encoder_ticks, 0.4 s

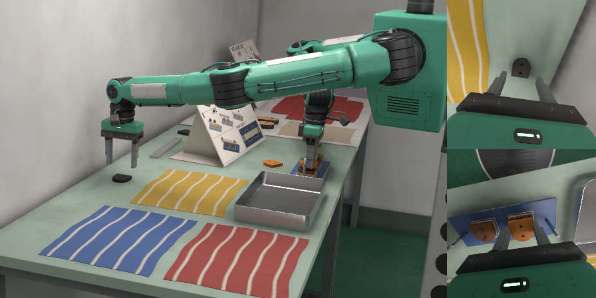R joints 77 13 -107 126 -113 82 -70, 313 17 56, 1 1 -100, -11 99 0, 49. L joints 76 27 -84 43 -98 80 -67, 786 329 53, 0 -1 -100, 99 12 0, 65. Torso joints 659. Base. Camera -162 1934 614, 36 -90 -26, -92 -38 6
2925,2193,830,3480,764,2979,1255,49,2908,2350,1094,2533,930,2959,1286,65,659,0,0,2048

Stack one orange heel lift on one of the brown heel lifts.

2917,2193,822,3473,751,2973,1254,34,2908,2350,1094,2533,930,2959,1286,65,659,0,0,2048
